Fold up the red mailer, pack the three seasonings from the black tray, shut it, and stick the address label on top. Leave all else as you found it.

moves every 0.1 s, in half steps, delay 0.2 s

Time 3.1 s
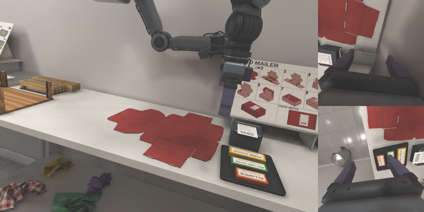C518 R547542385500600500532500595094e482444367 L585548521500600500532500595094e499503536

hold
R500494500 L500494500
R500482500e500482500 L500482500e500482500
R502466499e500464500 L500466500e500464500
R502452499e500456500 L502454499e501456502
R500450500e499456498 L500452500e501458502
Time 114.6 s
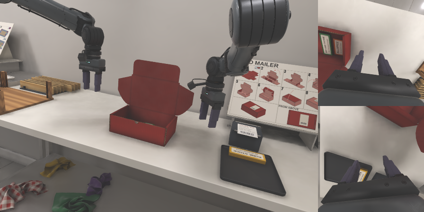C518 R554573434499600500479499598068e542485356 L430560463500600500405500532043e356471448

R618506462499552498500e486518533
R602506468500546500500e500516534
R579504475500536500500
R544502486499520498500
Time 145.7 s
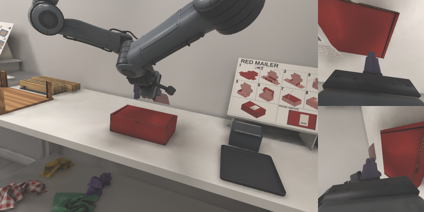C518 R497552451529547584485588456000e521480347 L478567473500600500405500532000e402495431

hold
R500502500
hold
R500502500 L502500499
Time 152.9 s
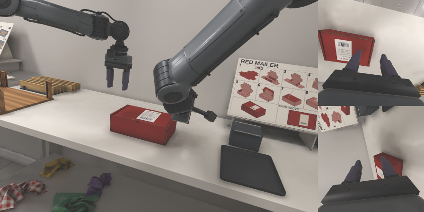C518 R527558420528543586486590459056e543468334 L459552452500600500405500532057e377485416

done
